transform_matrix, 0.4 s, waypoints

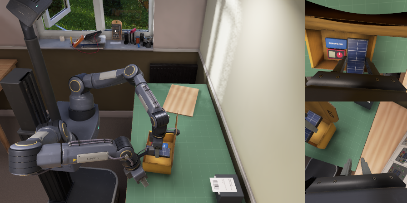R 494 -337 196, 34 4 -94, 50 -86 14, 28. L 540 -97 112, 0 0 -100, -5 -100 0, 57. Base. Camera 559 -904 1078, -5 78 -62, 100 8 2
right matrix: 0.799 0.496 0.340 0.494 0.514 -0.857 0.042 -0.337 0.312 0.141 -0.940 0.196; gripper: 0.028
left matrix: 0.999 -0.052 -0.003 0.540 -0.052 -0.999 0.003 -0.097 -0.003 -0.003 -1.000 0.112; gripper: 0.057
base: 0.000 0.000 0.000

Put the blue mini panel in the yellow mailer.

right matrix: 0.799 0.496 0.340 0.494 0.514 -0.857 0.042 -0.337 0.312 0.142 -0.940 0.196
left matrix: 0.999 -0.052 -0.003 0.548 -0.052 -0.999 0.003 -0.097 -0.003 -0.003 -1.000 0.046; gripper: 0.043
